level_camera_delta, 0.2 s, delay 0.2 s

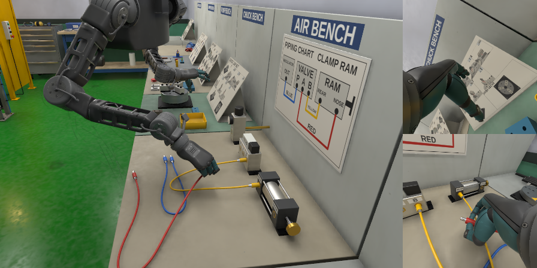R 31 525 788, 30 90 31, 73 0 -69, 1, tips 18 34 106, 19 57 108, 7 44 63, -10 42 56. L -8 422 1473, 47 71 52, -82 57 -4, 96, tips 15 12 123, 21 -106 124, 4 -106 125, -13 -107 122. Base. Camera 1445, 0 44 90, 100 -1 0

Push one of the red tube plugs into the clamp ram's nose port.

R539512427497535503499t503521486i505477483m500500500r500500500 L500500500
